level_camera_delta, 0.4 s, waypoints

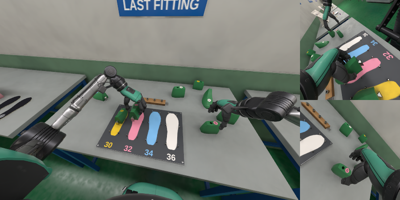R 304 393 279, 0 100 -1, -3 1 100, 80, tips 15 -1 125, 21 94 126, 4 94 126, -13 95 121, -28 96 107. L -85 408 337, -2 99 -15, -98 1 20, 44, tips 15 -17 124, 21 -75 125, 4 -77 125, -13 -76 121, -28 -73 109. Base. Camera 1355, -1 69 72, 100 1 0

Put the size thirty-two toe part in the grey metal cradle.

R500500500t500500500i500500500m500500500r500499501l500500500 L503522498500503500485t501470492i500517497m500510498r500504499l500500500
